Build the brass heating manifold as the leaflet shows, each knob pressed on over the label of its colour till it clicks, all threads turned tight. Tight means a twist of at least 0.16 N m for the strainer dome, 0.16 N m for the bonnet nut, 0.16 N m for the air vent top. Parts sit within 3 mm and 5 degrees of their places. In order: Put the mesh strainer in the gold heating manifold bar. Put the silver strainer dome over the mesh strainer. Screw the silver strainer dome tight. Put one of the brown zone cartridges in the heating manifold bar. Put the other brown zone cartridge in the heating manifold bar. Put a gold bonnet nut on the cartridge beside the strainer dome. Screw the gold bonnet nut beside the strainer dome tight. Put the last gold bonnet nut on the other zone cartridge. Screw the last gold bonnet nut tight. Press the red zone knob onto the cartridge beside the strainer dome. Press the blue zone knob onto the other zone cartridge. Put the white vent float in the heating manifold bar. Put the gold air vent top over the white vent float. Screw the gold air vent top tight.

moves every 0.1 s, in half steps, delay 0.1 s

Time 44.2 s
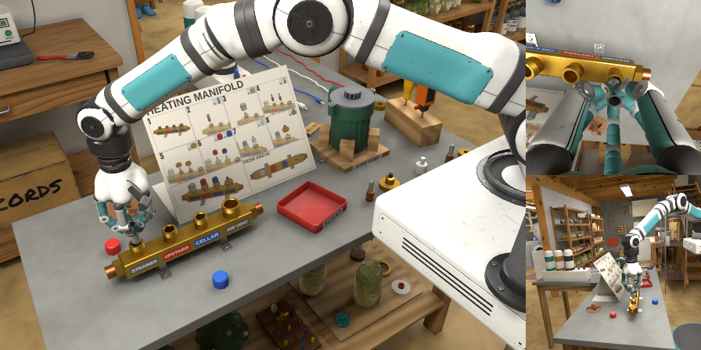C535 R427655431500600500403500525015t500487647i514496647m510514647r491513647l487496646e516545412

Rt502513493i480508487
Rt502513493
Rt502513493
Rt502513493
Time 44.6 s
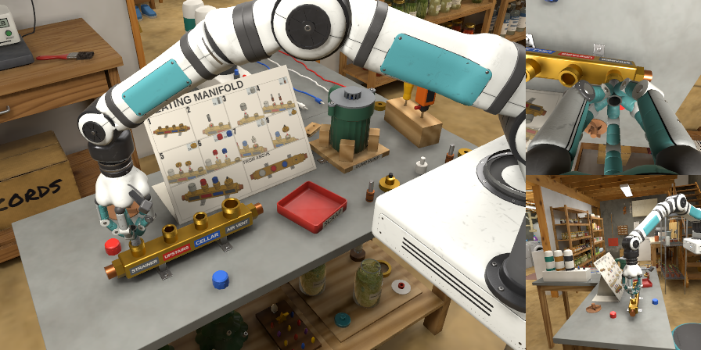C535 R427657431500600500403500525015t500487647i514496647m510514647r491513647l487496646e516545412

Rt502513493
R502502501t502513493l519507486
R502512501t502513493
R504522500t502513493
R504526500t502513492
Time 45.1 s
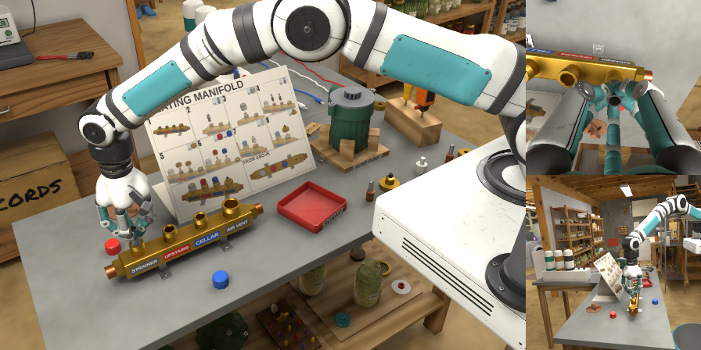C535 R427659431500600500403500525015t500487647i514496647m510514647r491513647l487496646e515547412

R502520501t502513492
R502510501t502513492
Rt502513493
Rt502513493
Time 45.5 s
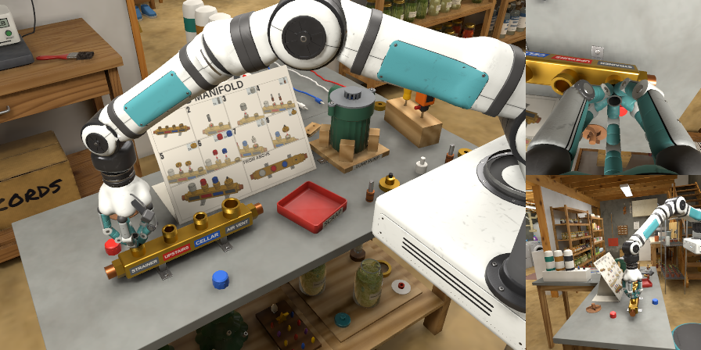C535 R427662431500600500403500525015t500487647i514496647m510513647r491513647l487496646e514549412

Rt502513493
Rt501507496i488505494m490489492r510490493l511504493
Rt500501500i499501500m499499500r501499500l501500500
Rt500499500i501500500m500501500r500501500l499500500
Rm500501500r500501500
Rt500500499i500500499m500501499r500501499l499500499
Rt500499499i500500499r499501499
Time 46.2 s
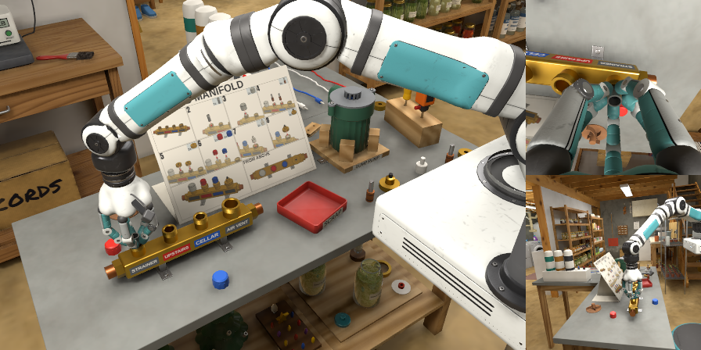C535 R427663432500600500403500525019t500485647i516495648m511515647r490515648l485495646e514549412

Rt500496499i503499499m502503499r497504499l496499499
Rt500490499i507498499m504506499r496506499l492498500
Ri508497499m505507500r496505500l492497501
Rt500495500i505498500m503504500r498502500l495498501
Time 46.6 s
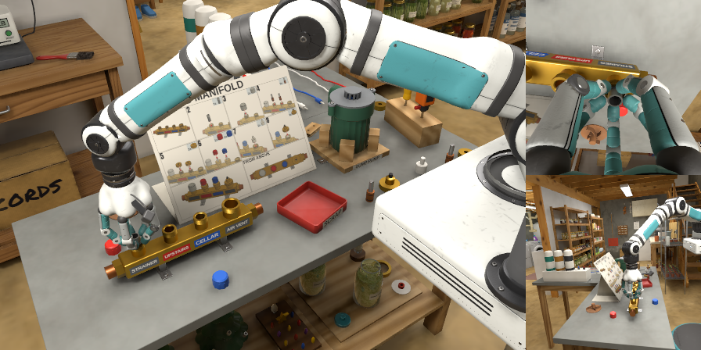C535 R427663432500600500403500525031t500477646i521493646m514520646r486519646l479493646e514549412

Rm500500501
Rm499498500
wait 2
R507468503501500503500i499500500
R514442508501500507500t500498500i502500500m501502500r499502500l498499500
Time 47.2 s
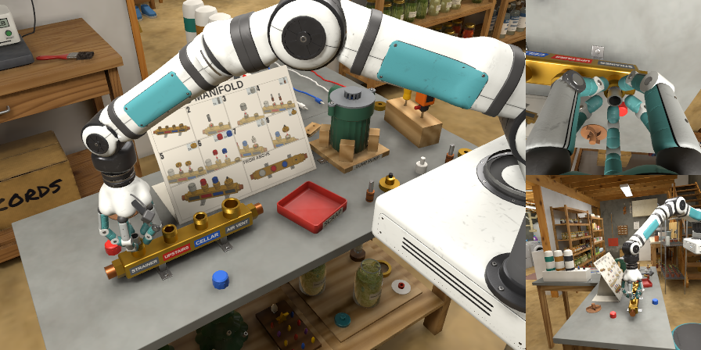C535 R427662432500600500403500525033t500476646i523492647m515520647r486520646l477493646e515547412

R532444521504498517500t500494500i505498500m503504500r497505500l494498500
R549464532507496525500t500491500i508497500m505507500r495507500l491497500
R557472540509496530500t500489500i510497500m506509500r493509500l489497500
R559474544512498532500t500491500i509497500m506508500r494508500l491497500
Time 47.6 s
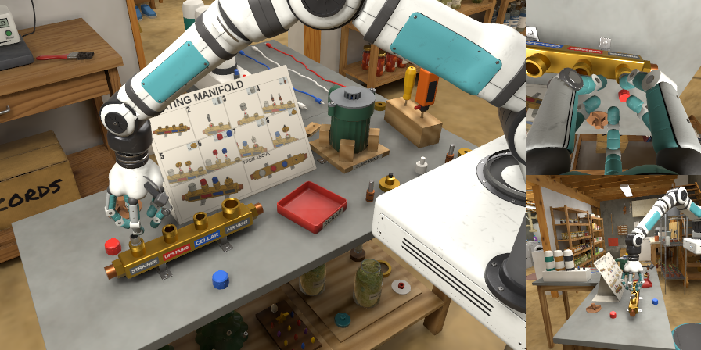C535 R434652437485599504404485523045t500469646i528491646m518524647r483524646l472491646e526528414

R566474549515498531500
R573472554516496529500
R576468560515496522500
R578466561512498512500
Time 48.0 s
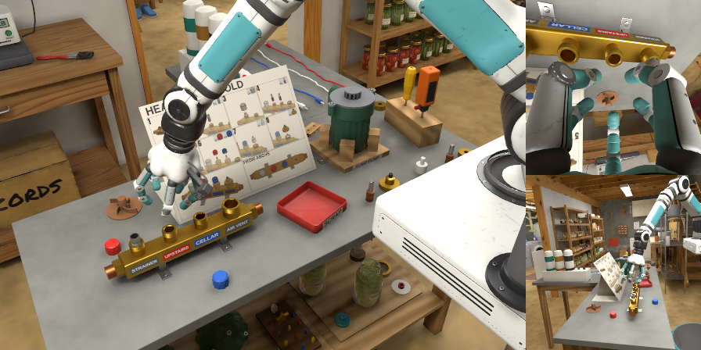C535 R448647449464592513409462518060t500462646i536488647m522531647r478531646l464488646e539514416

R576468562510498502500
R576468562510498498500
R577466562509498495500
R577466562508498492500
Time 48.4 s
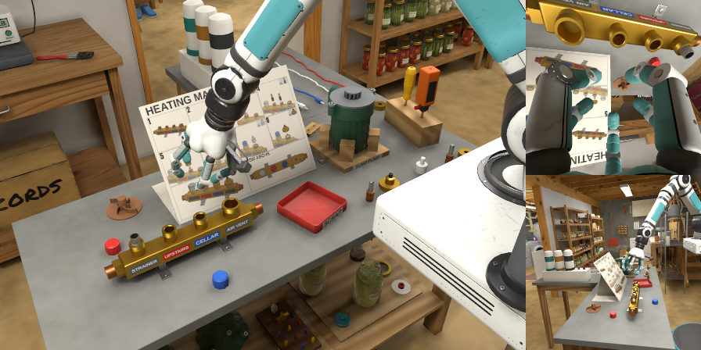C535 R464640462461590520410458513061t500462646i536488647m523531647r477531646l464488646e550506419

R577468562508498492500
R576468562508498492500
R566470553507498494500
R551476542506498496500
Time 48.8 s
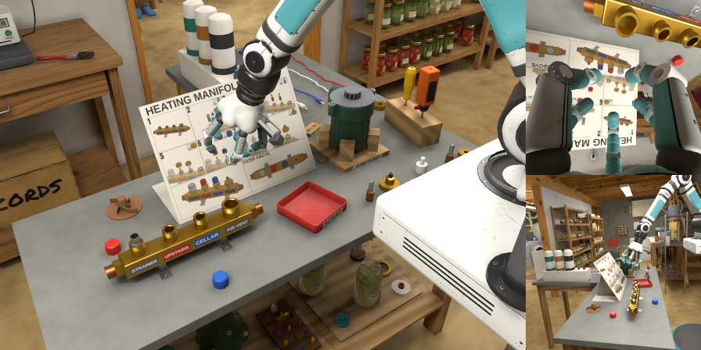C535 R480633475466591524408462509061t500462646i536488647m523531647r477531646l464488646e560501420

R531486524
R514494508501500498500
hold
hold
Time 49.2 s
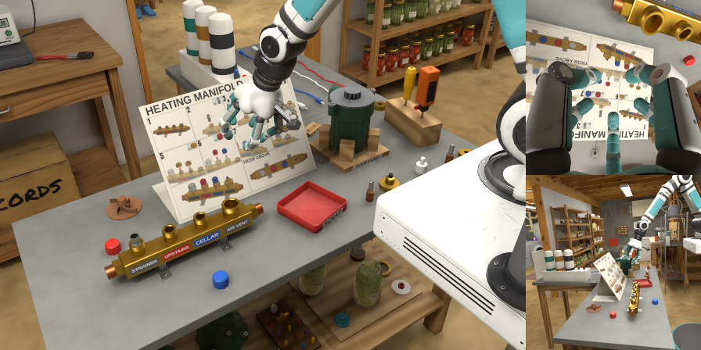C535 R485631480467591525407464508061t500462646i536488647m523531647r477531646l464488646e562501420

hold
B501495500
B502484499
B504470499
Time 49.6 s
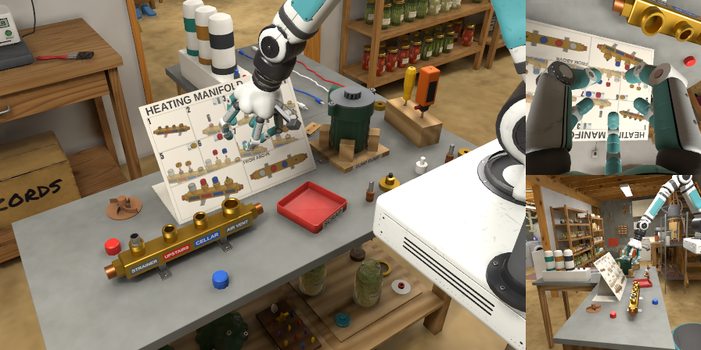C535 R486631480467591525407464508061t500462646i536488647m523531647r477531646l464488646e564501422

B505457498
B507448498
R504498502500500500500 B508442497
B508439497
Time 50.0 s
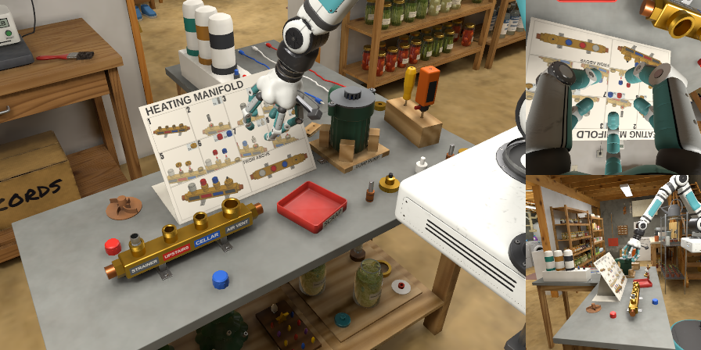C535 R502631494467591526407464509061t500462646i536488647m523531647r477531646l464488646e581501436

B508439497
B507442498
B506448498
B505457498
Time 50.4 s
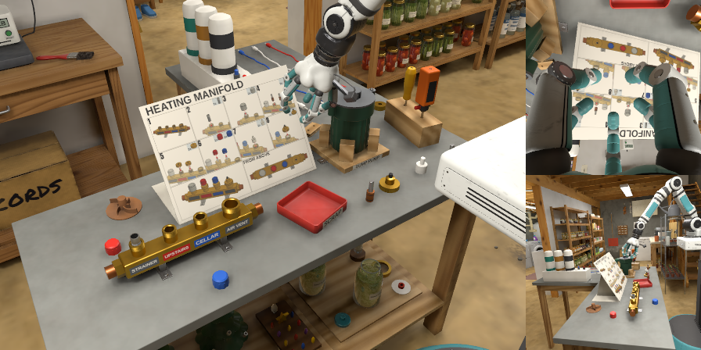C535 R523631511467591526407464509061t500462646i536488647m523531647r477531646l464488646e601501452

B504469498
B503482499
hold
hold
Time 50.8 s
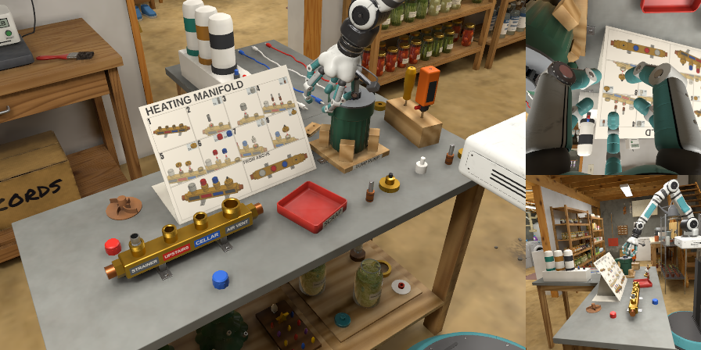C535 R533631520467591526407464510061t500462646i536488647m523531647r477531646l464488646e609501458

hold
hold
hold
R521492531503496497500 B500500500
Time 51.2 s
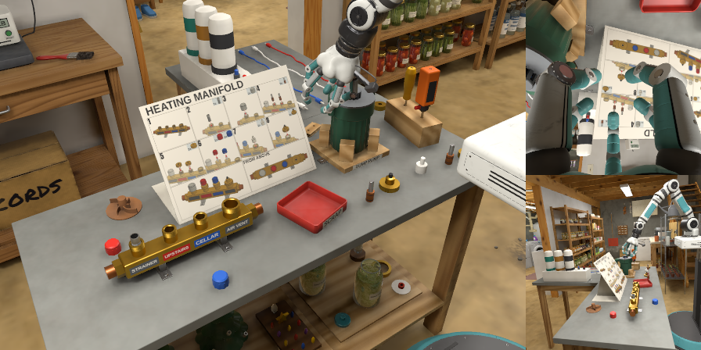C535 R532631519468591526407464510061t500462646i536488647m523531647r477531646l464488646e608501458

R535488559509492495500
R546484579511490494500
R550484590513488490500
R554482596511488490500
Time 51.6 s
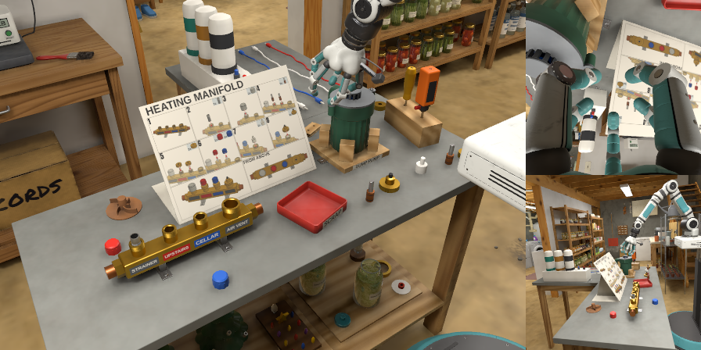C535 R540629532470591530405468502061t500462646i536488647m523531647r477531646l464488646e611501463

R554482596511488490500
R555482594511488490500
R553482593512488488500
R552480595512488488500
